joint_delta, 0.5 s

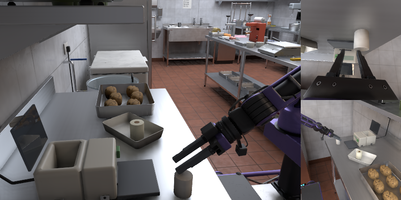R joints -83 43 -60 112 1 2 48, 571 269 70, 79 -4 -61, 5 100 1, 38. Torso joints 72. Camera 716 796 459, -12 -93 -36, -99 13 0

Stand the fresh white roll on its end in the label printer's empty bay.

R456486470484499554500528
